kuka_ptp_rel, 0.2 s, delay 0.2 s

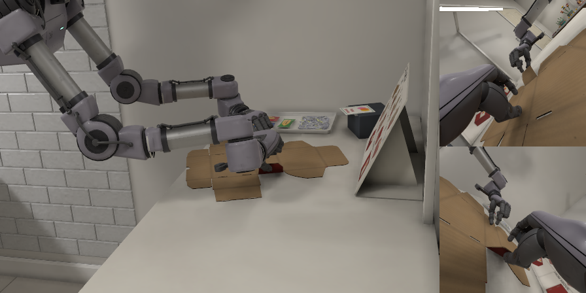R joints 24 7 71 79 -70 -92, 599 -112 48, 37 52 -77, 16 78 61, 14, tips 15 26 125, 22 66 125, 5 44 74, -11 40 66, -27 38 60. L joints 25 0 65 77 -66 -97, 599 45 29, 38 -55 -74, -16 75 -64, 13, tips 15 -27 124, 22 -66 126, 5 -43 74, -11 -40 66, -27 -38 60. Torso joints 477. Base. Camera 454 -1482 588, 1 94 -34, 100 -4 -8

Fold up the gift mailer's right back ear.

R: PTP_REL {A1 -0.22, A2 -1.50, A3 0.58, A4 -1.03, A5 0.38, A6 0.61}
R: GRIP(12.9)
L: GRIP(26.5)
